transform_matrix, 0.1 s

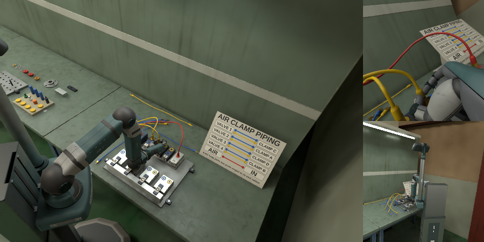R 539 335 76, 35 87 -33, 93 -30 19, 1, tips 23 35 107, 18 57 108, 7 45 63. Base. Camera 300 -563 1156, 27 66 -70, 95 -30 9
matrix: -0.067 0.933 0.354 0.539 0.380 -0.304 0.873 0.335 0.922 0.193 -0.335 0.076; gripper: 0.001; thumb: 0.023 0.035 0.107; index: 0.018 0.057 0.108; middle: 0.007 0.045 0.063
base: 0.000 0.000 0.000

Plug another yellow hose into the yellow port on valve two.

matrix: -0.064 0.933 0.354 0.540 0.380 -0.305 0.873 0.336 0.923 0.191 -0.335 0.075; gripper: 0.009; thumb: 0.023 0.029 0.108; index: 0.018 0.065 0.108; middle: 0.007 0.045 0.064
